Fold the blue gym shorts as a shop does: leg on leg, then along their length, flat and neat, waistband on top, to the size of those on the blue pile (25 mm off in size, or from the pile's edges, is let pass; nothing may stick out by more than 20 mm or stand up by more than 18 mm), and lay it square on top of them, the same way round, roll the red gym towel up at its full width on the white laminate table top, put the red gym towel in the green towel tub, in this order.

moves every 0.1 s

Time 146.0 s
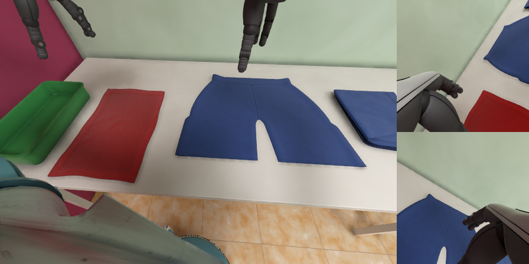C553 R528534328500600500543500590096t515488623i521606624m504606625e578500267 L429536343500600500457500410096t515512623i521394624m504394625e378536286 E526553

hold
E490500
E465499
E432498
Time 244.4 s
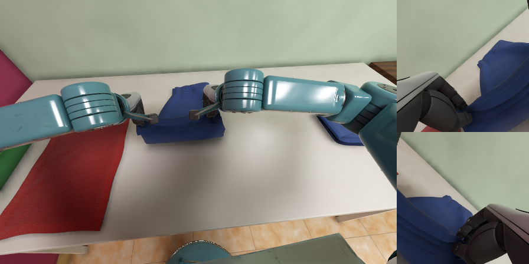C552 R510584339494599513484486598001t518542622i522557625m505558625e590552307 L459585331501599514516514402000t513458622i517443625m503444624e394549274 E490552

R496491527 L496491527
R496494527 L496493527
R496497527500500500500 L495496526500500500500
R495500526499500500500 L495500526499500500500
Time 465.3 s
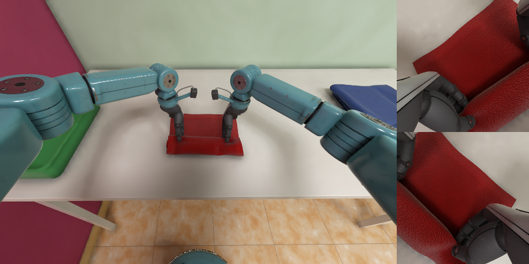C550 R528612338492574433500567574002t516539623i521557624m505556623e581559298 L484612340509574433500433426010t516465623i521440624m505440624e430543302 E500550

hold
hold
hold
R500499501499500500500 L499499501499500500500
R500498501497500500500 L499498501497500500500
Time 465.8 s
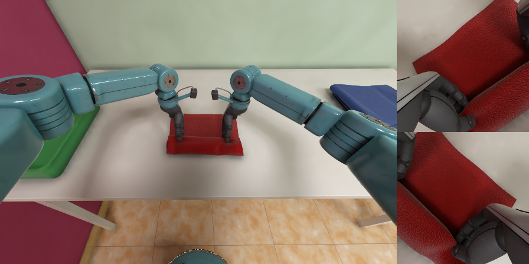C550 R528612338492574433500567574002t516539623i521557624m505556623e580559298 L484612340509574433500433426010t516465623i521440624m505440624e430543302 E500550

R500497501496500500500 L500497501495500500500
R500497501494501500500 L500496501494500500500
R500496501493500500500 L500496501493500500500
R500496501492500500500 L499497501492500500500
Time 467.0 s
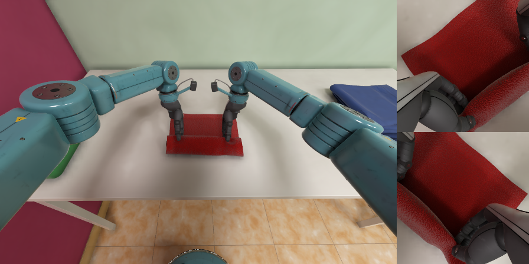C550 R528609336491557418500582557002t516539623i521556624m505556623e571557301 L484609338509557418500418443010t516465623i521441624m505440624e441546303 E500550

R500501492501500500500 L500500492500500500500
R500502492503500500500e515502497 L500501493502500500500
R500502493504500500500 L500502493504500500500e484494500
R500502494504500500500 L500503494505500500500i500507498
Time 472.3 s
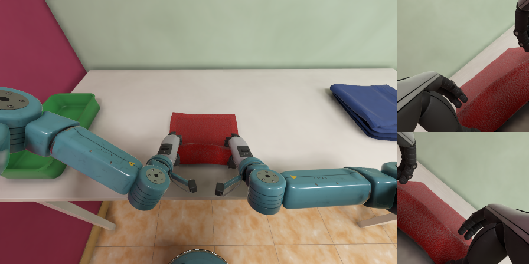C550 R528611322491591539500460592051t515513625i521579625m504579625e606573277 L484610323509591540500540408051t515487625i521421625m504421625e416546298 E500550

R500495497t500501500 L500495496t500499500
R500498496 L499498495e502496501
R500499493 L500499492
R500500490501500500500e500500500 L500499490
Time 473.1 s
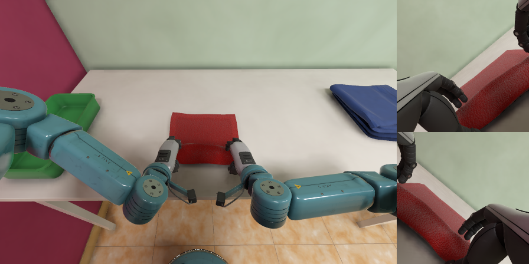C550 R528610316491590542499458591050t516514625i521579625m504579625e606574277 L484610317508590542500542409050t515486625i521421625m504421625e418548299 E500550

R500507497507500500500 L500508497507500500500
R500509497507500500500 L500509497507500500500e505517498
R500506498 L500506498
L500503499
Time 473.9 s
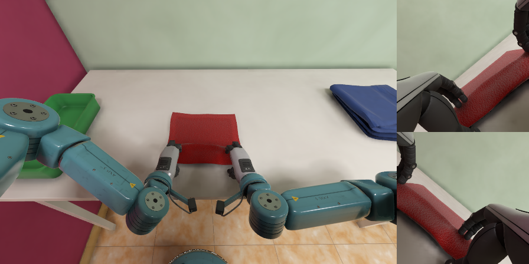C550 R528613316491588546499454589048t516516624i521579625m504579625e606577275 L484613317509588546501546411048t515484624i521421625m504421625e420553298 E500550

R500505507490500500500t500509499i500494499m500496499 L500505508490500500500t501490499i500507499m500504499
R500505507489500500500t500510499i500493499m500496499 L500504508489500500500t501490498i500507499m500505499
R500503506489500500500t500512498i500491499m500494499 L500503507489500500500t501489498i500509499m500506499
R500501505491500500500t500506499i500495500 L500501506491500499500t499503501i500500501m500501501
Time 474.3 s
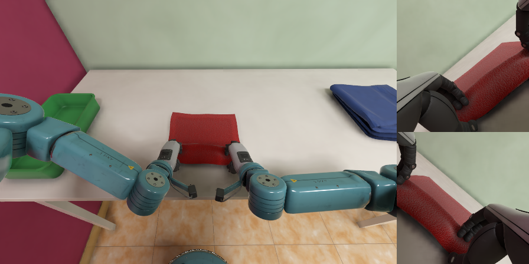C550 R528614317492594533499467594031t516527623i521571625m504574624e606574277 L484614319508594533501533406031t516473623i521429624m504426624e416550297 E500550

R500501504t500508498i500493499m500494499e500494504 L500501504t499503501i500499501m500499501
R500502503501500500500t499494502i500501501m500499501e500497502 L500502503501500500500t500497500i500503500m500501500
R500502502504500500500t499495502i500501501m500501501 L500502503504500500500t501488497i500508498m500505499
R500502502504500500500t500502500i500498500m500500501 L500502503504500500500t501486497i500510498m500506499
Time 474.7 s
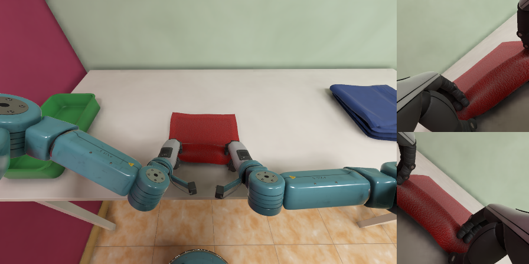C550 R528615319491594533499467594028t515527624i521568625m504571625e606573278 L484615321509594533501533406022t516468622i521434624m504429624e415549297 E500550

R500502502504500500500t501512497i500492498m500496499 L500502502504500500500t500489497m500505499e505501502
R500503503504500500500t501514497i500491498m500495499 L500502502504500500500i499506499m500504499
R500502502504500500500i500492498 L500502502504500500500t500495499i499505499m500504500
R500501502504500500500t500507498m500496500 L500502502504500500500t500496500i500504499m500504500
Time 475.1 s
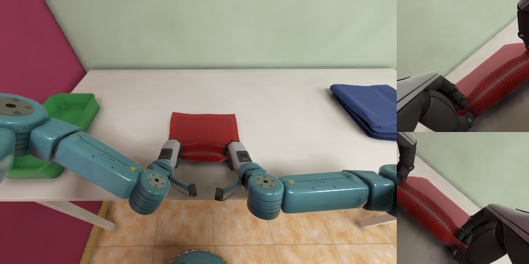C550 R528615320491592538499461592011t517538622i521561624m504568624e606574277 L485615322509592539501539408009t516461621i520440623m504434624e416550298 E500550

R501502502504500500500i499495499m500496500 L500502502504500500500i500503499
R501502502504500500500t500506498i499495499m500496499 L500502502504500500500t500496499i500504500m500503500
R501502502504500500500i500495499m500496499 L500501502504500500500t500495499m500503500
R500502502504500500500i500495499 L500502501504500501500i500505499
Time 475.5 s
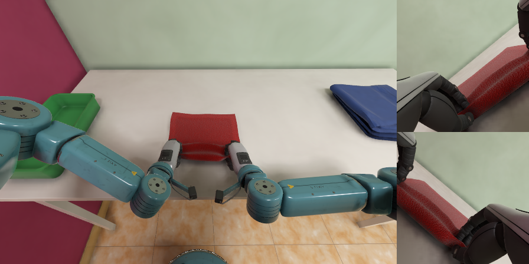C550 R528615321491589544499456590008t517539621i521560624m504565624e606575276 L485615323509589544501544410006t517460622i521441624m504436624e417552298 E500550

L500502501t500494498i500505498m500504499
Rt499506498i500494498m500497499 Lt500493498
Rt499507498 Li500506499
hold
Rm500497499 Lm500503500
Lt500492498i499507498m500504500
Lt500492497
Li500507497
Lt500491497i500508497m500504499
hold
Rm501497500
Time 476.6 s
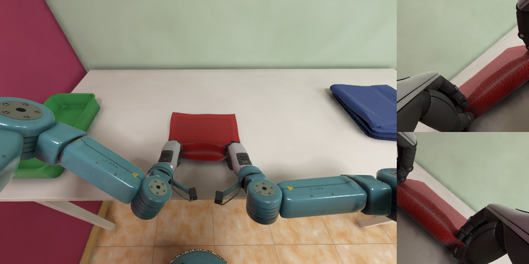C550 R528615321491589545499455589007t517540622i521559624m504564624e605576276 L485615323509589545500546411004t517459622i521442624m504439624e418552298 E500550

L499502500
R501500499498500500500 L499501499498499500500
R501499497497500500500t499507498i499494499m500497499 L499500497496499500500
R501498496495500500500 L499499495494500500500
R501496494492501500500t500507498m500496499 L499498493492500500500
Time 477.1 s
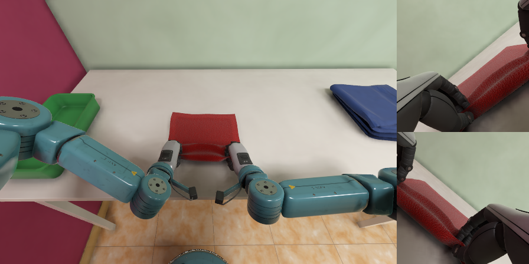C550 R528615319491590542499458591006t516540622i521559624m504563624e606575276 L484614321509591541501541409003t517459622i521442624m504439625e417551297 E500550

R501495494489501500500t500508498i500493498 L499496492490500500500
R500494494488500500500m500497499 L499495493488500500500e494486500
R500494494487500500500i500492497m500497499 L499494494486500500500
R500494495486500500500t500509497e500487509 L500494495485500500500
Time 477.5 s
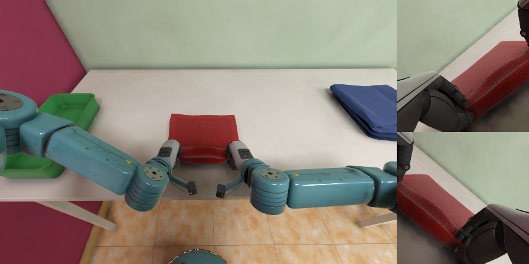C550 R528613316491596526500474597003t516541622i521559625m504561624e606572278 L484613318509596525501525403003t517459623i521442624m504440624e414547297 E500550

R500494497485500500500m500497500 L500493498485500500500i499508498
R500493500485500500500 L500493500486500500500
R500493502485500500500i499491498 L500493502486500500500t500490496m500503499
R500493504485500500500m500498499 L500493504485500500500t500489496i500508497m500504499
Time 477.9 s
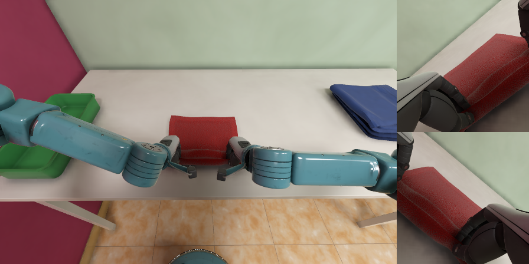C550 R528610315491600504500496600003t516541623i521558624m504559624e606567282 L484610316508600504501504400003t516460623i520443625m504441624e411541297 E500550

R500492506485500500500t501510496m500498499 L500492506485500500500
R500492507485500500500t501511496i500491497m500498499 L500492507485500500500e498485500
R500493508486500500500 L499493508485500500500e499487500
R500494509486500500500 L500494509486500499500e500491500
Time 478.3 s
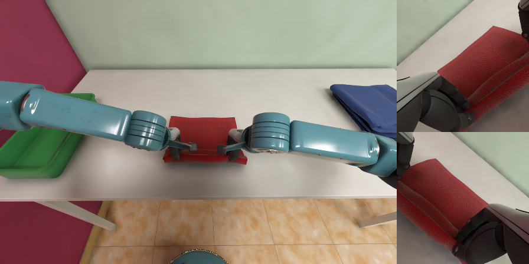C550 R528607317491598483500517599002t516540623i521557625m504558624e604563285 L484607318508598482501482402003t517461623i521444624m504442624e410535296 E500550

R500495510486500500500m500498500 L500495510486500499500
R500496511486500500500 L500496511486500500500
R500497513486500500500 L500497513487500500500
R500497515487500500500t501512496i499491497m500498499 L500497514487500500500
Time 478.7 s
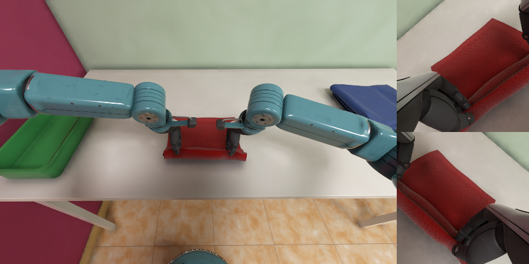C550 R528604321491592463500537593002t516540623i521557625m504557624e600560289 L484605322509593463501463407003t516461623i521444624m504442624e411534297 E500550

R500498515487500500500 L500498515487500500500
R500499515487500500500 L499500515487500500500
R500500515489500500500t501513495 L499501515489500500500
R500502514491500500500 L500501514490500500500
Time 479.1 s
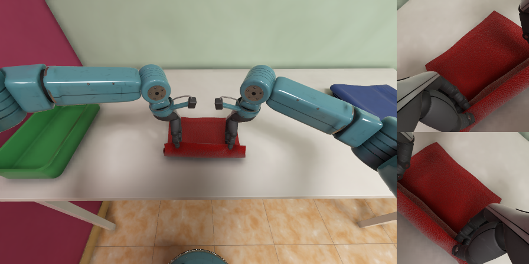C550 R528604327491584446500554584001t515540623i520557625m504557624e594559293 L484604328509584447501446416003t516461623i521444624m504442624e416535299 E500550

R500503513492500500500 L500502513491500500500t500487495
R500503513492500500500i500490497 L500504513492500500500
R500504513492500500500 L499504514492500500500
R500505513492500500500 L500504513492500500500
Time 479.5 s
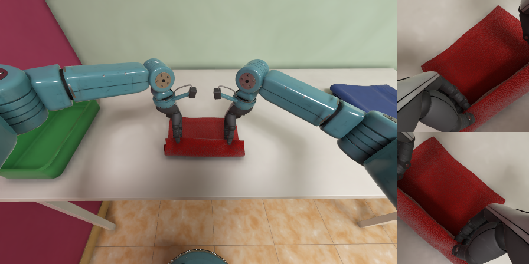C550 R528605332491576436500564577001t515540623i521556625m504557624e588558296 L484605333509576436501436423003t516461623i521444624m504442624e422539301 E500550

R500505513494500500500m500498499 L500505512494500500500
R500505512495500499500 L500506512495500500500
R500506511497500499500m500498500 L500506511
R500507510498500500500 L500506510498500500500
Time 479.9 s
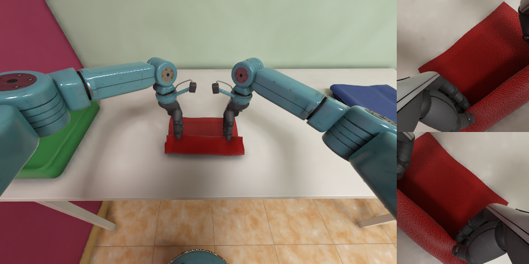C550 R528607337492571430500570571001t515540623i521556625m504556623e581557299 L484607338510571430501430429003t516461623i521444624m504442624e430542302 E500550

R500507509 L500506509
R501506508499500500500 L500507508499500500500
R500505506t502514495m500498499 L500505506499500500500
R500504504 L500504504
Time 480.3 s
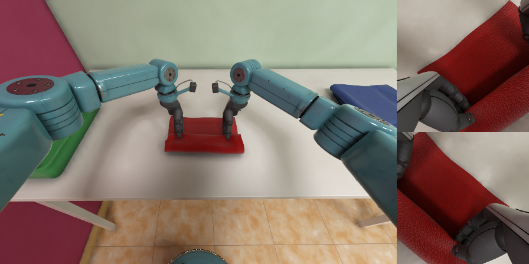C550 R528609340492569429500572570001t515540623i521556625m504556624e577557300 L484609341510569429501428430003t516461623i521444624m504442624e434544303 E500550

R500502502500500500500 L500502502
Ri499490496
hold
hold
hold
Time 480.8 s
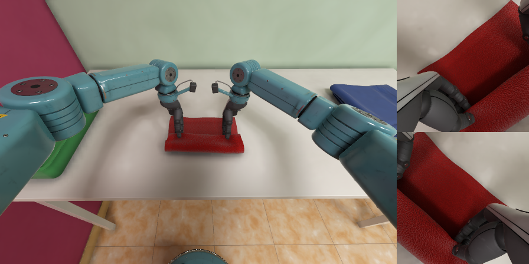C550 R528610341492569429500572570001t515540624i521556625m504556624e576557300 L484610342510569429501428430003t516461623i521444624m504442624e435544303 E500550

R500499502503500500500t502512496i500491497 L500499502503500500500t500489496i500506498e497494500
R500498503507500500500t501505498i500496498m500501500 L500498504506500500500t500496498i500501499m501500500
R499498503508500500500t500494500i500504499m500506501 L500497504508500501500t499505501i500495501m500496501
R500498502508500500500t500494501i500503500m500503502e512497498 L501497502509500500500t499507501i500495501
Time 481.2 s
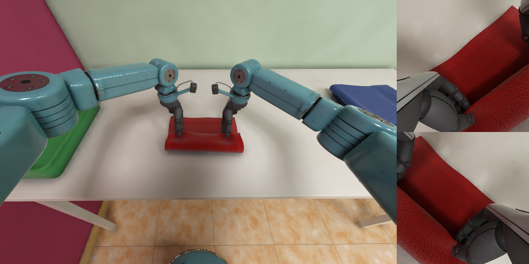C550 R528610342492576435500565576006t515538623i521558625m504559624e579557299 L484610344509576435501435424008t516463624i521441625m504440625e433542303 E500550

R499497502508500500500t500487501i500508500m500507501 L500496501509500500500t499512501i500491501m500493501
R500496501509500500500t500493501i500504501m500503501 L500496501508500500500t499506501i500496501m500497501
R500496500509499500500t500492500i500507500m500507500 L500496500508500500500t500507500i500494500m500494500
R500496499509500500500t500499500i500502500m500502500 L500496499509500500500t500502500i500498500m500498500
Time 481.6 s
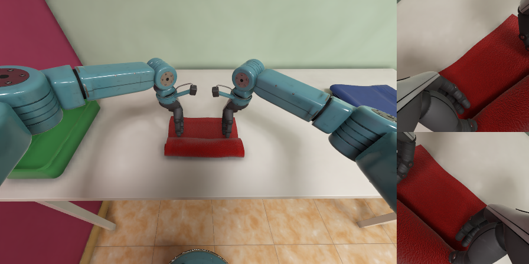C550 R528609343492583444499556583020t515529624i521564625m504564626e584557298 L484609344509582444501444417022t515472625i521435625m504435626e427539302 E500550

R500495498511500500500t500494500i500506500m500506500 L500494498511500500500t500505500i500495500m500495500
R500493497513500500500t500498500i500502500m500502500 L500493497514500500500t500501500i500498500m500499500
R500492495514500500500t500494500i500506500m500506500 L500492495515500500500t500505500i500495500m500495500
R500492494515500501500t500498500i500501500m500502500 L500491494515500500500t500502500i500498500m500498500
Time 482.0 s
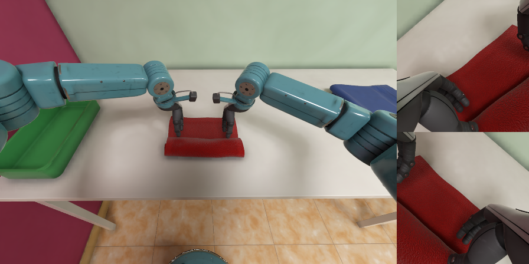C550 R528606342492593463499537593031t515524624i521570625m504570626e591557295 L484606343509593463501463407032t515476625i521430625m504430625e420535300 E500550

R500492493515500501500t500494500i500505500m500505500 L500492493515500500500t500506500i500495500m500495500e487487496
R500492492515500500500t500498500i500502500m500502500 L500492492515500500500t500502500i500499500m500498500
R500493491515500500500t500494500i500506500m500505500 L500494491514500500500t500506500i500495500m500495500
R500495490515500500500t501498500i500502500m500502500 L500495491514500501500t500502500i500498500m500498500
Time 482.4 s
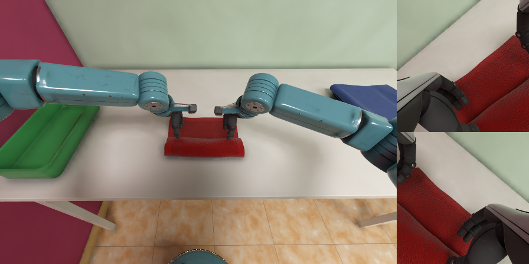C550 R528602339491598485499515599040t515519624i521575625m504575626e598558291 L484603341509598484501484401041t515481625i521426625m504425625e414531298 E500550

R500498489514500500500t501495500i500505500m500505500 L500497490514500501500t500505500i500495500m500495500
R500499487514500500500t500498500i500501500m500502500e511503492 L501499487514500500500t500502500i500498500m500499500
R500501484513500500500t500496500i500504500m500504500 L500501484514500500500t500504500i500496500m500496500
R500501482513500500500t500498500i500502500m500502500 L500501481513500500500t500502500i500498500m500498500
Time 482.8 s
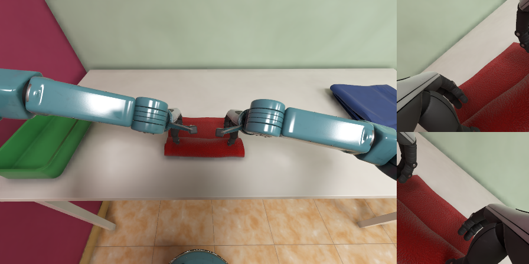C550 R528602334491599506499494600048t515516624i521578625m504578626e603560288 L484602335508599506501505400048t515484625i521422625m504422626e412531297 E500550

R500501480513500500500t500496500i500504500m500504500 L500501480513500500500t500504500i500496500m500496500
R500501480513500500500t500498500i500502500m500502500 L500502481513500500500t501502500i500498500m500498500e502507501
R500501484513500500500t500496500i500504500m500503500 L500502485513500500500t501504500i500497500m500497500
R500502489513500500500t500498500i500502500 L501502489513500500500t500502500
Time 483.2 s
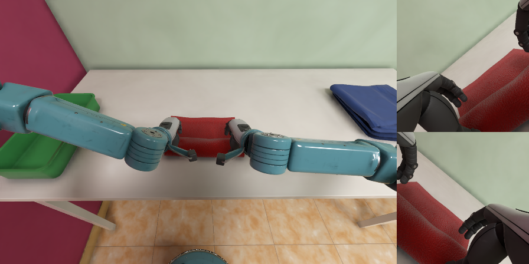C550 R528602327491596525499475597054t515512624i521582625m504582626e605564284 L484602329509597525501525403054t515488625i521419625m504418626e412535297 E500550

R501504493511500500500t500497500i500502500m500502500 L500503493511500501500t500503500i500497500m500497500
R500505496508500500500i500502500m500502500 L500504496509500501500
R500507498507500500500t500498500 L500507497507500500500t500502500i500498500
R500509498507500500500t500498500i500502500m500502500 L500510498507500500500t500502500i500498500m500498500
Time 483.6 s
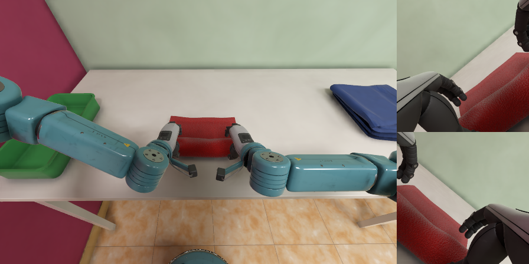C550 R528605326491592537499463593059t515510624i521584625m504584626e606568281 L484604327508593537501537407059t515490625i521416625m504416626e414540298 E500550

R500511499507500500500 L500512499507500500500
R500513499507500500500t500498500i500502500m500502500 L500513499507500500500t500502500e508512501
R500514498507500500500i500501500 L500514498507500500500
R500514498507500500500e499507495 L500513498507500500500
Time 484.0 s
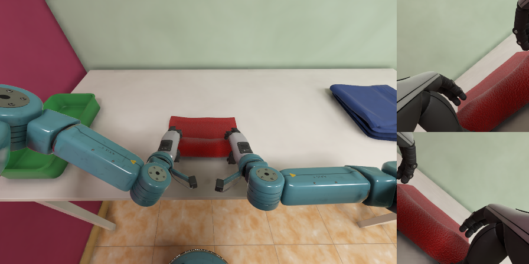C550 R528610326491588546499453588062t515508624i521586625m504586626e606573278 L484610327508588547501547412062t515492625i521415625m504415625e417546299 E500550

R500509499 L500509499
R500503500
hold
R500500500
R500499501
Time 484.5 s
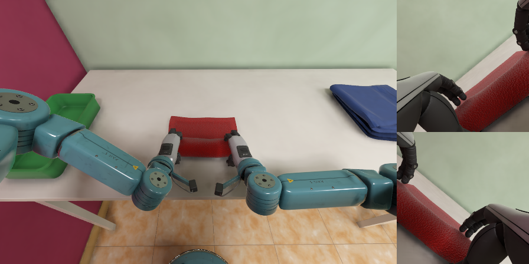C550 R528612326491587548499451587063t515508624i521586625m504586626e606574277 L484611327508587548501549413062t515492625i521415625m504415625e418548299 E500550

R500494502497500500500 L500494501497500500500
R500488502493500500500 L500488502493500500500
R500486503491500499500 L499486502492500500500
R500487503491500499500t500501500 L500487502491501500500
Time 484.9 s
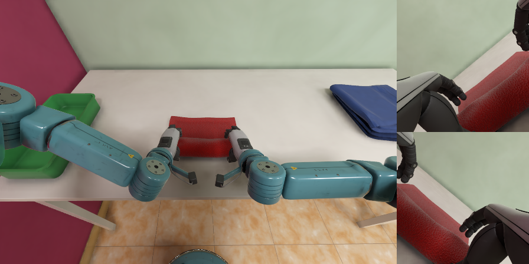C550 R528607326491591540499460592063t515508624i521586625m504586626e606571279 L484607328508591540501540409062t515492625i521415625m504415625e416544298 E500550

R500489503492500500500i500499500m500499500 L500490502491501500500t500499500e494484499
R500491504492500500500i500499500 L501491502491500500500t500498500i500501500m500501500e496484500
R500495505490500500500t500504500i500497500m500498500 L500494503491500500500t500496500i500503500m500502500e496487499
R500497506490500500500t500502500i500498500m500498500 L500497505490500500500t500499500i500502500
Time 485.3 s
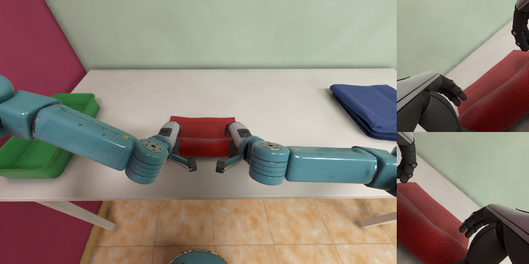C550 R528604328491596527499473596059t515510624i521584625m504584626e606567282 L484604328508596528500528404059t515490625i521417625m504416626e413538298 E500550

R500499509489500500500t500503500i500498500 L500499508489500500500t500498500i500502500
R500500512488500500500t501507500i500495500m500496500 L500500511488500500500t500493500i500505500m500503500
R500500515488500500500t500499500i500499500m500499500 L500500514488500500500t500501500i500501500m500501500
R500500516488500500500t500504500i500496500m500497500 L500501516488500500500t500496500i500503500m500503500
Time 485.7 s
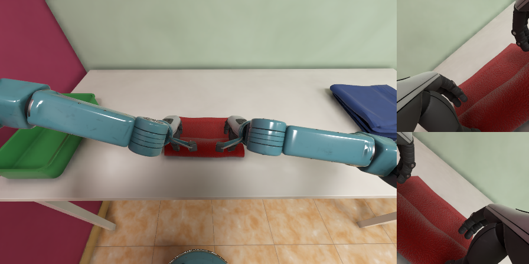C550 R528604332492599510499490599053t515513625i521581625m504582626e604563285 L484604333508599510501510401054t515487625i521420625m504418626e412534297 E500550

R499501517488500500500t500501500i500498500m500497500 L500501517488500500500t500499500i500502500
R500501516488500500500t500503500m500498500e492490510 L500501517488500500500t500497500m500501500e504491501
R500501514489500500500t500508499i500494499m500496499e492490510 L500501515489500500500t500492499i500506499m500503499
R500501512489500500500t500504500i500496500m500495500 L500501512488500500500t500496500i500504500m500505500
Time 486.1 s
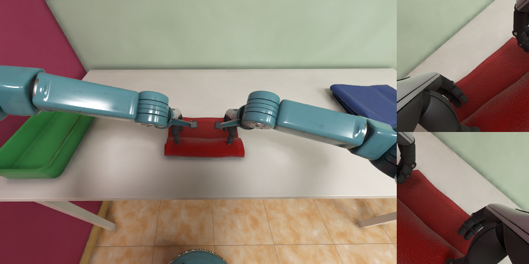C550 R528605338492599493499507600043t515519624i521576625m504578625e601559289 L484605338508599493501493400044t515482624i521424625m504421625e413531298 E500550

R500502510487500500500m500498500 L500502510487500500500t500497500m500502500
R500503508486500500500i500499500m500499500 L499503508486500500500i500501500m500501500
R500505507485500500500t500501500m500499500 L500506506485500500500m500501500
R500507506485500500500t500507499i500496499m500497499 L500507506485500500500t500495499i500503499m500503499
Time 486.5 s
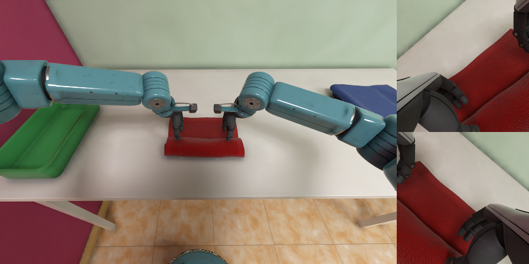C550 R528606341492596472499528596040t515520624i521574625m504575625e596557293 L484606341508596472500472404041t515481624i521426625m504424625e417531299 E500550

R500508506485500500500t500501500i500501500m500499500 L500508506485500500500t500498500i500501500m500502500
R500509505485500500500t500504499i500498500m500498500 L500509505485500500500t500497500i500503500m500505500
R500509504486500499500t500500501i500500501 L500510504486500500500i500502501
R500509503487500500500t500501500m500499500 L500510503486500500500t500498500i500501500m501500500e517509504
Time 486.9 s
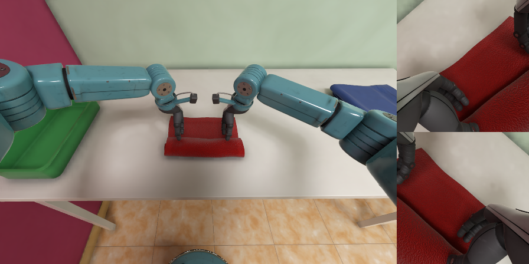C550 R528610342492587452499548588035t515523624i521572625m504573625e589557296 L484610342509587452500452413034t515477624i521429625m504428625e422536301 E500550

R500507501491500500500t500506499i500497499m500498499 L500506501490500500500t500492498i500504499m500501499
R500504499495500500500t500504500i500495500m500495500 L500503499495500500500t500496500i500504500m500505500
R501502497497500500500t500503500 L500502497498500500500t500497500m500504500
R500502497498500500500t500502501i500497501m500496501 L500502497498500500500t500499501i500503501m500504501
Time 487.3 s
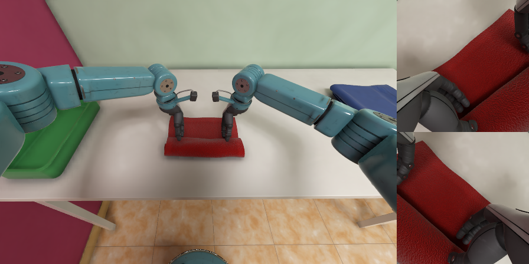C550 R528611341492583445499555583026t516527624i521568625m504569625e586558297 L484611341509583445500445417025t515472624i521433625m504432625e426538302 E500550

R500503497498501500500t500503500i500495500m500495500 L500502497498500500500t500498500i500504500m500504500
R500502497498500500500t500504500i500494500m500495500 L500502497498500500500t500497500i500505500m500505500
R500502497498500500500t499504500i500494500m500495500 L500502497498500500500t500496500i500505500m500505500
R500502498498500499500t499504500i500494500m500495500 L500502498498500500500i500505500m500505500
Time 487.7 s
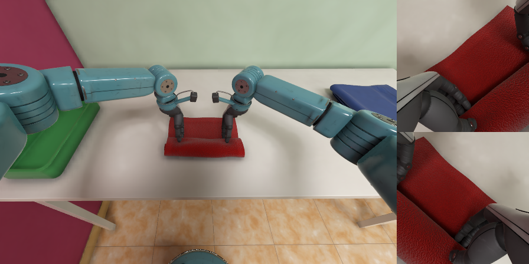C550 R528612340492581442499558582016t515531624i521562626m504563625e585558297 L484612340509581442500442418016t516469624i521438626m504437625e426539302 E500550

R500502498497500499500t500504500i500494500m500495500 L500503498497500500500t499497500i500505500m500505500
R500502498497500500500t500504500i500494500m500495500 L500502498t499496500i500506500m500505500
R500501498t500504500i500494500m500495500 L500501498499500500500i500505500m500505500
Rt500504500i500493500m500495500 Lt500496500i500506500m500505500
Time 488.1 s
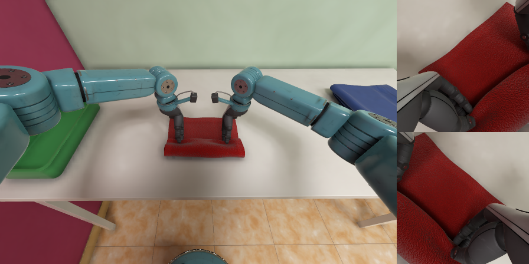C550 R528612339492579440500560580005t515536624i521555626m504557626e584559297 L484613339509580440500440420006t515465624i521445626m504443625e427539302 E500550

Rt500505500i500493499m500495500 Lt500496500i500506500m500505500
Rt500505500i500493498m500494500 Lt500496500i500506499m500505500
Rt500506499m500494499 Lt500494500i500507498m500505500
Rt500506499m500494499 Lt500496499m500506499
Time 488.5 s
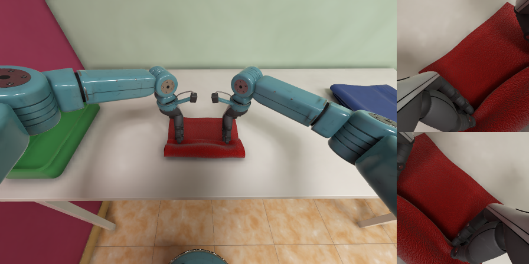C550 R528612339492579440500560580000t515536626i522551626m504551626e584559297 L484613339509580440500440420002t515465626i522448626m504448627e427539302 E500550

Rt501509498m500498499 Lt500495499i499504499m500503499
Rt502515495i499492497m500497498 Lt501488496i499508497m500505497
Rt502521492i498488495m501494496 Lt502481494i498512495m501506496
Ri498487495 Lt502479492i498514494m501507496
Lt502479493
hold
